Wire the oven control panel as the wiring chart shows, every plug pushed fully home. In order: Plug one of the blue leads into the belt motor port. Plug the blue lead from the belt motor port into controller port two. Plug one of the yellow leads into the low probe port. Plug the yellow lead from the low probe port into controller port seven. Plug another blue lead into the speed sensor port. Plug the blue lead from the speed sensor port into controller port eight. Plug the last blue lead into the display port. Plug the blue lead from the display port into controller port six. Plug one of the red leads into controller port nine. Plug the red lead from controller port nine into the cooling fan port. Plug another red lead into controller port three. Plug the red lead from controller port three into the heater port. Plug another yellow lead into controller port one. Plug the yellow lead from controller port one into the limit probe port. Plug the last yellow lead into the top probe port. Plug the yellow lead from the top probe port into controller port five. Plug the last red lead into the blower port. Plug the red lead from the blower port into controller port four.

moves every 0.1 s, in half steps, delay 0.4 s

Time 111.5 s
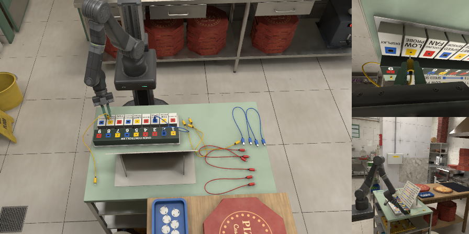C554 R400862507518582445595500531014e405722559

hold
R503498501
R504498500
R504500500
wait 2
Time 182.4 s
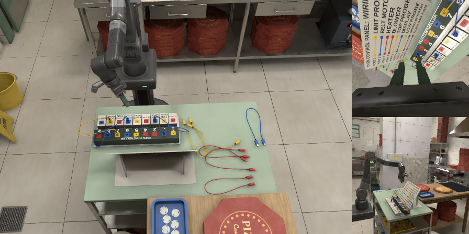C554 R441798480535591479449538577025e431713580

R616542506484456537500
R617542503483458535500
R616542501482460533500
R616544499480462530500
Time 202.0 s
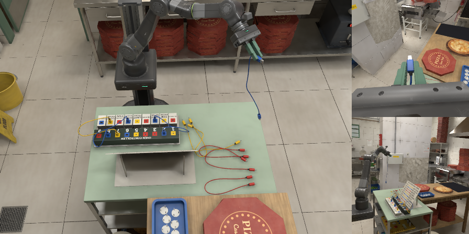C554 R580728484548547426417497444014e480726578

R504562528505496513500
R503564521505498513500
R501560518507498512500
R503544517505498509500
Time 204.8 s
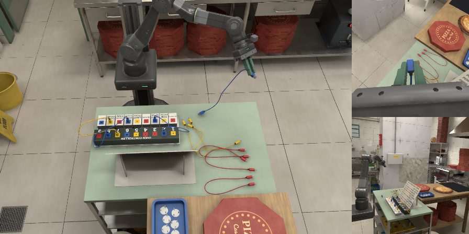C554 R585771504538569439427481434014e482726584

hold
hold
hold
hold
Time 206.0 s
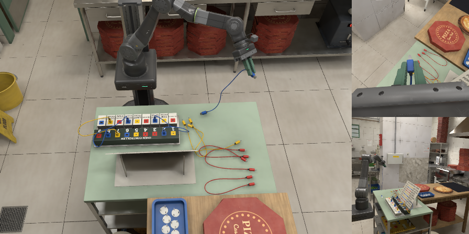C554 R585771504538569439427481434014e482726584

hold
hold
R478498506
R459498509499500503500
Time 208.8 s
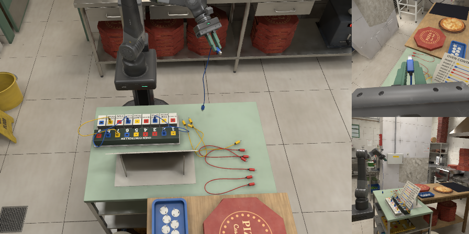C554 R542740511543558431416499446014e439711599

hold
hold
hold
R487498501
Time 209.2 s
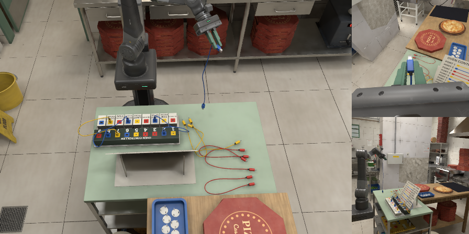C554 R542737512544556430416500446014e438711599

R477494504
R468474504500500496500
R464450505497500490500
R455432502495502487500
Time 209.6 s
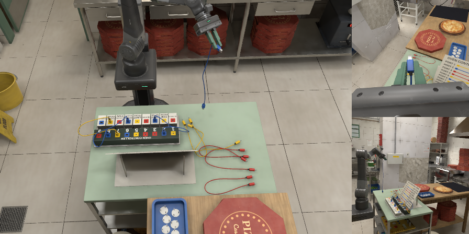C554 R542737512544556430416500446014e438711599

R447422500494504485500
R435418498493504483500
R425416497492506482500
R415420495491510484500
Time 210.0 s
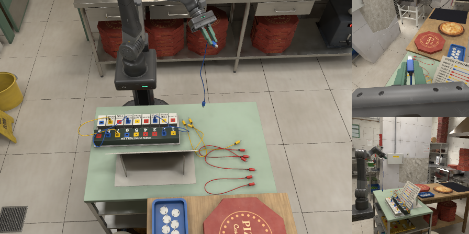C554 R536730512547553429416503446014e433710602

R407428495493514488500
R397442492495522498500
R386454489497532511500
R377464485500540521500
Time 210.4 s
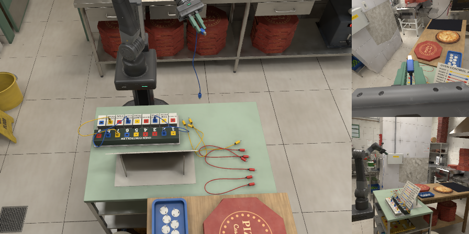C554 R522713512550543425414511449014e422710607

R370470482503544526500
R364476478507550528500
R358480477510556529500
R355484476512560525500
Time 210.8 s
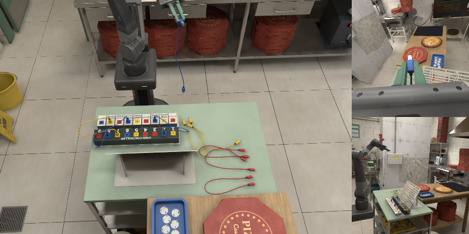C554 R499701511535541416407507465014e413712612

R355486476515564522500
R355486476516566521500
R356488473517566518500
R358490472514566513500
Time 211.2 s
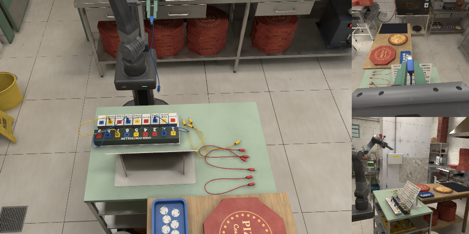C554 R469696507494549413401489501014e415712613

R360490471512564509500
R366492466510560506500
R372494457506554503500
R381494448501546502500
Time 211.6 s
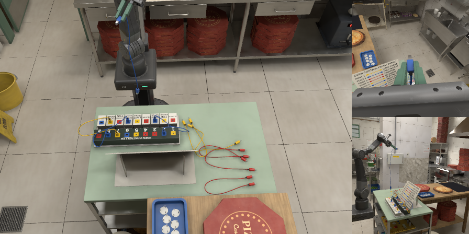C554 R438693502451555433413475543014e426710607

R392496439497538499500
R405498430493528499500
R417500418487516501500
R429500407482504501500
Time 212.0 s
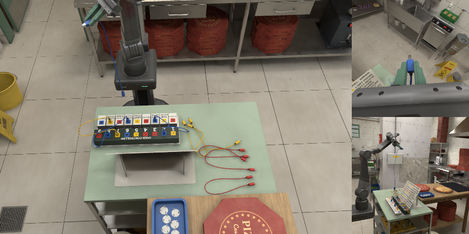C554 R410691495427557462438470573014e435711591

R438502399479494503500
R450508388478482506500
R461510382478474506500
R474514377477466504500
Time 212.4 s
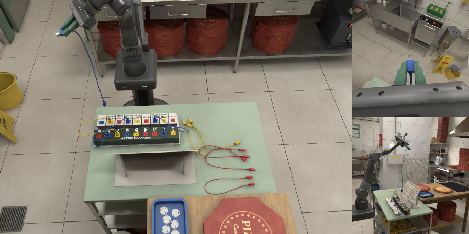C554 R390691479422556471451476584014e435716567

R485522373477462504500
R496532378477460504500
R503544383476460502500
R510556396477462499500
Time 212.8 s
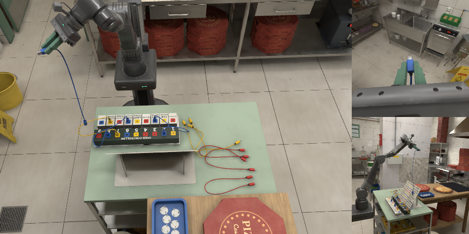C554 R380692455426548453441487579014e432722553

R515568404481466495500
R516578415490474494500
R514584423498482497500
R513584433503490498500
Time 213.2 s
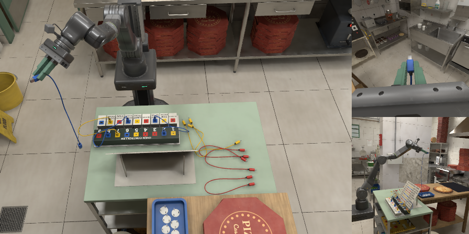C554 R378700430442537427421498561014e428724550

R509576447508496498500
R508566461509498500500
R507558471509498500500
R506546478507498501500
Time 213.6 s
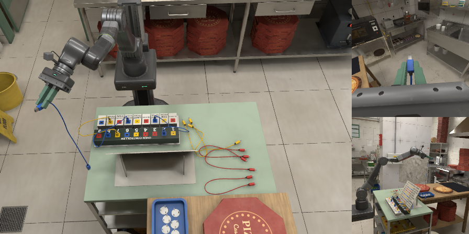C554 R381717412456534417412503548014e426726546

R505536484506500499500
R505520488
R507506492
hold
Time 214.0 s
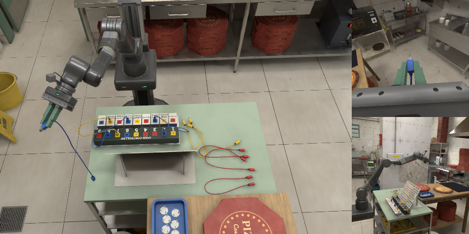C554 R382731403458540419411501546014e426732538

R501496502
R499496503
hold
hold
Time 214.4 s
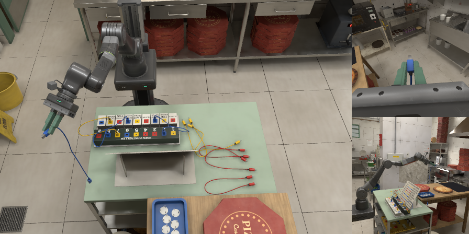C554 R383735400458542420411500547014e426735534

hold
hold
hold
hold
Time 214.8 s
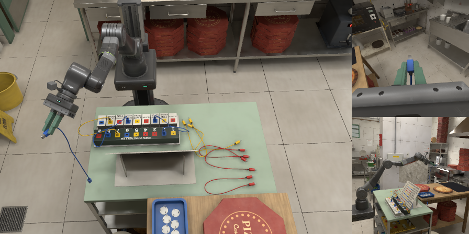C554 R383735400458542419411500547014e426736533

hold
R502498503
R504498507
R508502509503498501500
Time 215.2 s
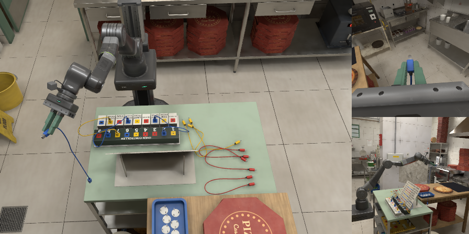C554 R383735400458542419411500547014e426736533

R508516509506498499500
R507530508509500500500
R505540504509500500500
R505540504509500500500
R506540506509498500500
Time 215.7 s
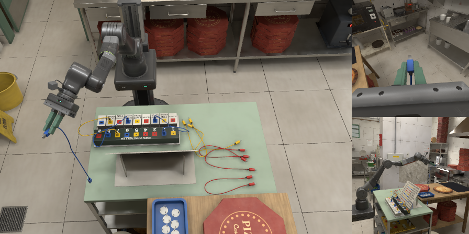C554 R383735400458542420411500546014e426735534

R507538508509498500500
R507530508507500501500
R507522508506500499500
R505520509504500500500
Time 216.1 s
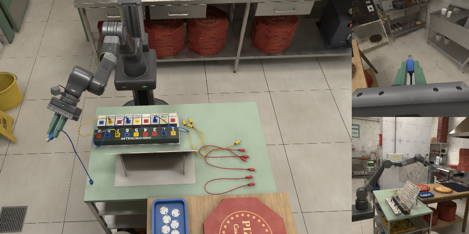C554 R384743401459548422411497546014e427735534

R503518510504500500500
R502518512504500500500
R501518513506500499500
R500520516507500501500
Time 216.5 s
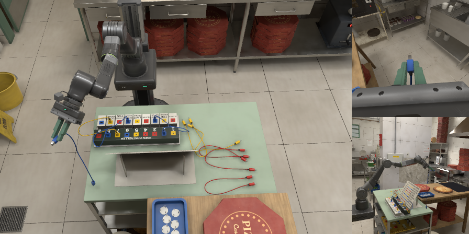C554 R386750402459552425411495545014e427734535

R500522516507500501500
R501524513507500501500
R501526513507500501500
R500532521509500500500
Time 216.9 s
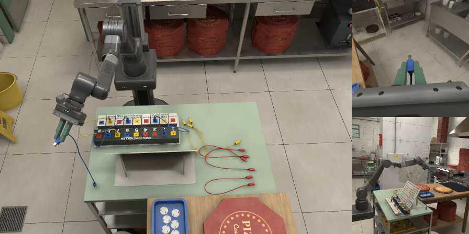C554 R386755404460555427411494545014e427733536

R499534531509500500500
R499522523506500499500
hold
hold
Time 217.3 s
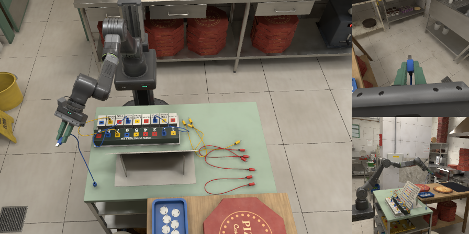C554 R386760406459559430411491544014e427732537

R501500502
hold
hold
R499498503
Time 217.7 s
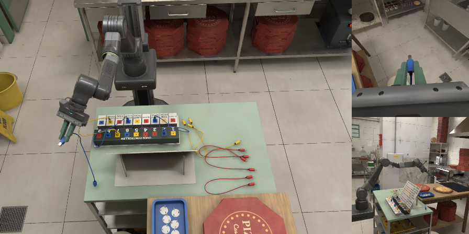C554 R386765410460562432411490544014e427731540

hold
hold
hold
hold
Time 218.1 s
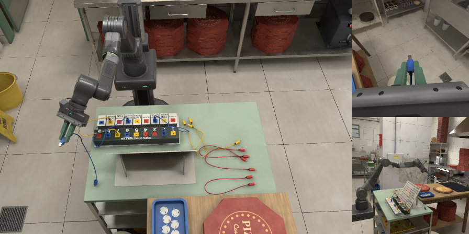C554 R386765410460562433411490544014e427731540

hold
hold
R500506525504500500500
R498516549510500501500
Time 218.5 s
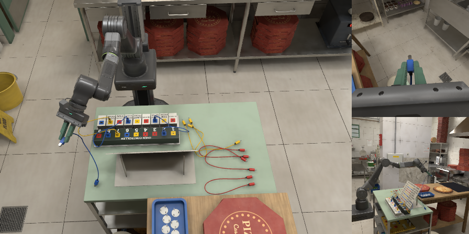C554 R386765410460562433411490544014e427731540

R496526571513500499500
R498538582517502497500
R498550593521508488500
R498558602521516477500
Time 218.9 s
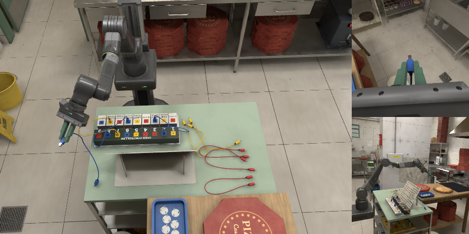C554 R386766411460563433411489544014e427730541

R499560608524524466500
R502562614526530457500
R504562613527532455500
R504562613527532455500
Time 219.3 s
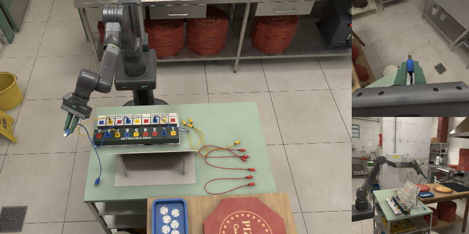C554 R385774428461571442411487544014e427723552

R505560614527532455500
R505560614526532453500
R505562614526534453500
R503566611527534455500
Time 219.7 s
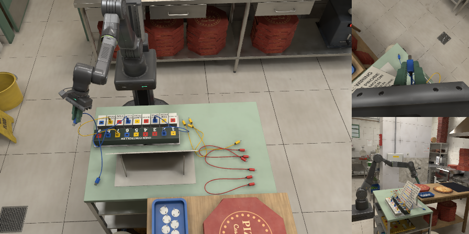C554 R385788451475589462420503560014e425719561

R504572604527534455500
R504582597527534455500
R502596584526532457500
R499606567524532461500
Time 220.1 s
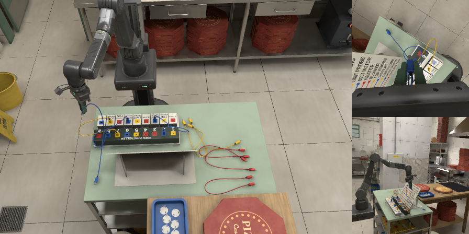C554 R387802475500599483440514579014e421717567

R500612548521530465500
R501610534518526471500
R499602523513520479500
R499594514510516485500
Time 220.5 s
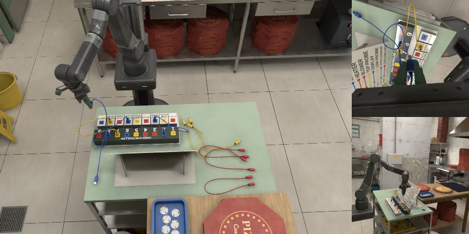C554 R387823498534594499470512594014e411720563

R500582509506512490500
R501572506506510494500
R502558503505506497500
R502546503503504498500
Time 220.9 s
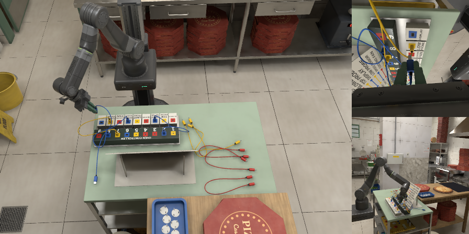C554 R387843504551586502487505599014e402727553

R502526503502502499500
hold
hold
hold
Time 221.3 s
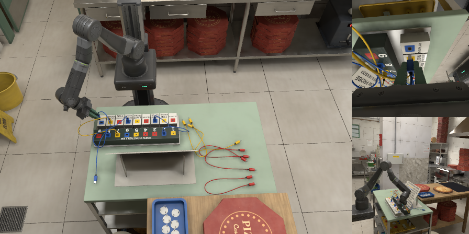C554 R387859505556583502495501600014e394736543

hold
hold
R504498502
R505498502
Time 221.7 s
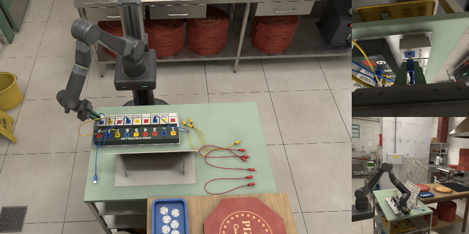C554 R387863505557582503496500600014e392738541

hold
R504498502
R502498503
hold
R504500502
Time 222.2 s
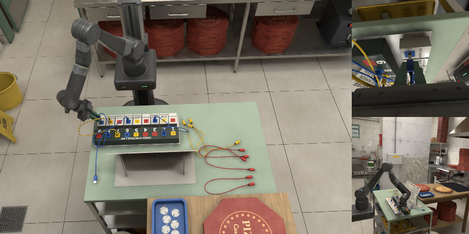C554 R387863505557582503496500600014e393738541

R506502503
R506504503
R505504502
R504506502
R504506502
R501508502
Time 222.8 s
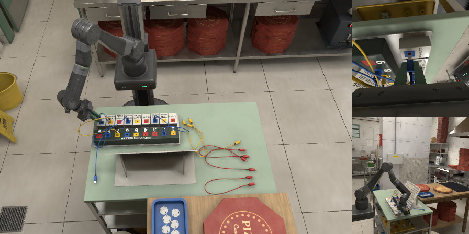C554 R388863505557582503496500600014e393738541

R501508502
R501510502
R502512503
R502512503
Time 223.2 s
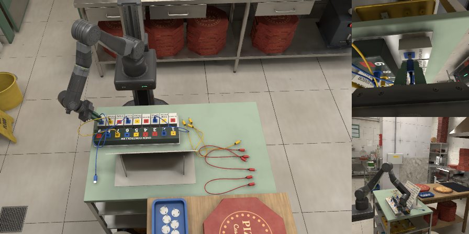C554 R388865505557582503496500600014e393738540

R502512503
R504516502
R504518502
R504518502
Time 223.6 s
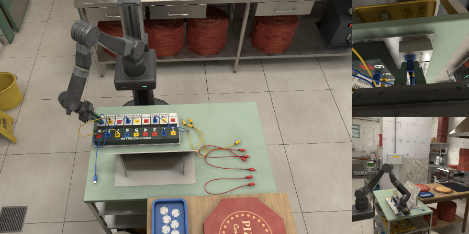C554 R388867505557582502496500600014e392740539

R502520503
R503500501501500502500
hold
hold
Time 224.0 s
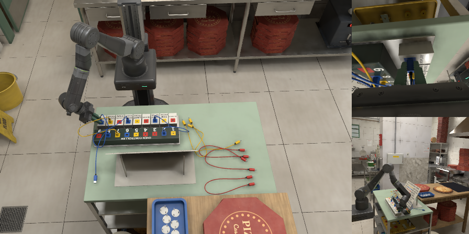C554 R388868505557582502496500600014e391741538

hold
hold
hold
R502500503498500501511
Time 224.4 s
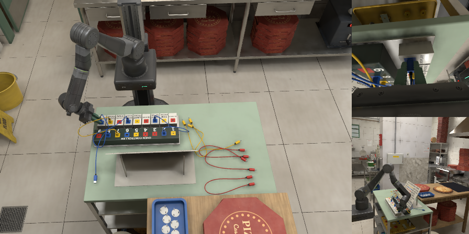C554 R388868505557582503496500600014e391741538

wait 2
R504500502501500502500
R501492502
R488474500495502503500
R476452498490506506500
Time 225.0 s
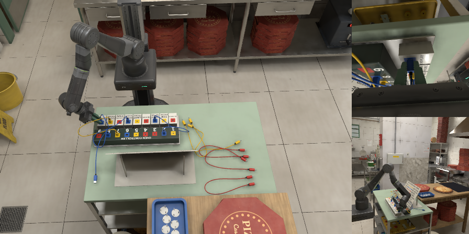C554 R388868505557582502496500600023e391741538

R471432498486506508500
R473418497483506510500
R479402496482506513500
R484388495484512512500
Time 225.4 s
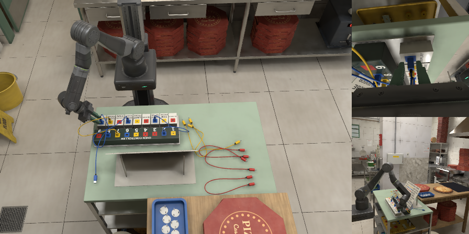C554 R386865505556583500497502600025e392739540

R494376497492532507500
R500372496502554499500
R506370490508566493500
R509372479510570490500
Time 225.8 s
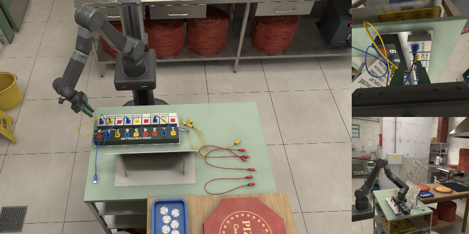C554 R381846503548587487501514599025e397728553

R510380465510570485500
R509392451508570482500
R506412434510568476500
R505430419510566474500
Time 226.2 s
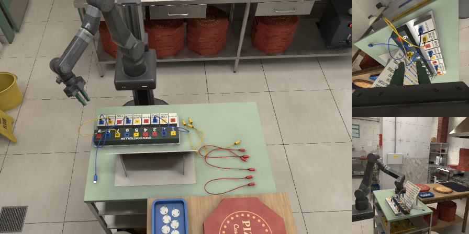C554 R380819501540587470541512591025e409716573

R502452409513566470500
R501472408514564467500
R500490410514562467500
R503502416516560468500
